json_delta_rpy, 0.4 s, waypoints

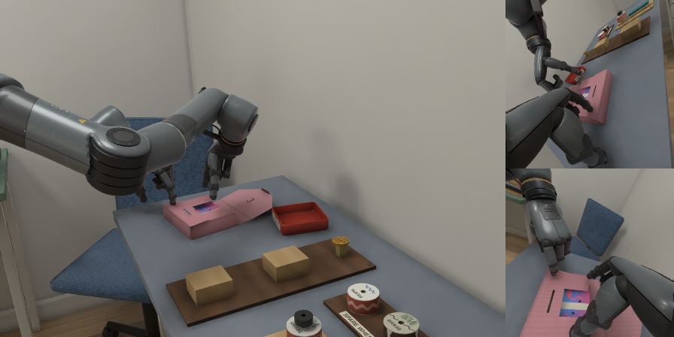R 553 -192 72, -27 5 -96, 45 89 -8, 60, tips 17 -7 123, 28 96 127, 6 44 74, -13 40 66. L 463 -83 40, 9 -1 -100, -56 82 -6, 49, tips 17 -2 123, 28 -90 125, 6 -44 75, -13 -40 67. Base. Camera -36 -1189 511, 55 77 -33, 80 -60 -6

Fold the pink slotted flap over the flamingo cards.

{"right": {"position": {"x": -1.2, "y": -1.6, "z": -2.0}, "rotation": {"roll": -1.5, "pitch": 0.8, "yaw": -3.7}, "grip": 0.51, "thumb": {"thumb_x": 0.0, "thumb_y": 10.7, "thumb_z": -1.9}, "index": {"index_x": 0.0, "index_y": -3.9, "index_z": -2.0}, "middle": {"middle_x": 0.0, "middle_y": 0.6, "middle_z": 0.1}, "ring": {"ring_x": -0.4, "ring_y": 0.0, "ring_z": 0.2}}, "left": {"position": {"x": 1.5, "y": 0.2, "z": -2.9}, "rotation": {"roll": 0.8, "pitch": 0.4, "yaw": -0.6}, "grip": 0.52, "thumb": {"thumb_x": 0.3, "thumb_y": -0.8, "thumb_z": 0.0}, "index": {"index_x": 0.0, "index_y": -2.0, "index_z": 0.0}, "middle": {"middle_x": 0.0, "middle_y": 0.0, "middle_z": 0.7}, "ring": {"ring_x": 0.1, "ring_y": 0.5, "ring_z": 0.5}}}
